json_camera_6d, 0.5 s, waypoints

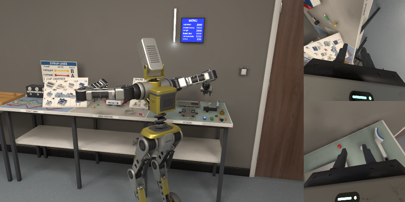R 551 -69 2371, 25 50 83, 93 12 -35, 45. L -475 -19 2003, -45 57 69, -27 66 -71, 39. Base. Camera 1591, 1 -96 -29
{"right": {"position": [0.551, -0.069, 2.371], "rotation": [0.279, -0.855, 0.436, 0.927, 0.122, -0.355], "gripper": 0.045}, "left": {"position": [-0.475, -0.019, 2.003], "rotation": [0.854, 0.500, 0.142, -0.266, 0.655, -0.707], "gripper": 0.039}, "base": [0.000, 0.000, 0.000]}

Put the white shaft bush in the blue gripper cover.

{"right": {"position": [0.580, -0.018, 2.381], "rotation": [0.307, -0.852, 0.425, 0.909, 0.130, -0.396], "gripper": 0.045}, "left": {"position": [-0.475, -0.019, 2.003], "rotation": [0.854, 0.500, 0.143, -0.266, 0.655, -0.707], "gripper": 0.039}, "base": [0.000, 0.000, 0.000]}
